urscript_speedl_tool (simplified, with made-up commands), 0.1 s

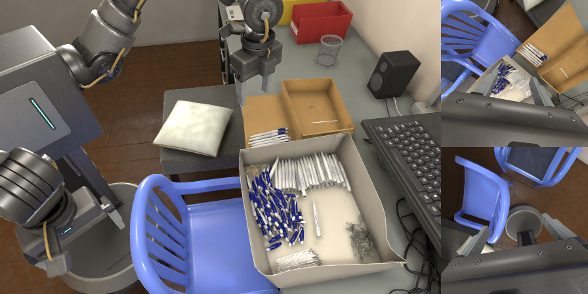R -264 484 171, 0 100 0, -75 0 -67, 110. L 64 421 510, 0 100 1, 81 -1 59, 66. Camera 687, -3 78 63, 100 4 0

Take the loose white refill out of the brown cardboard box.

right: speedl(in_tool([0.000, 0.000, 0.000, 0.00, 0.00, 0.00]), a=5)
right: rq_move(0)
left: speedl(in_tool([-0.008, 0.112, 0.059, -0.12, 0.04, 0.67]), a=5)
left: rq_move(167)
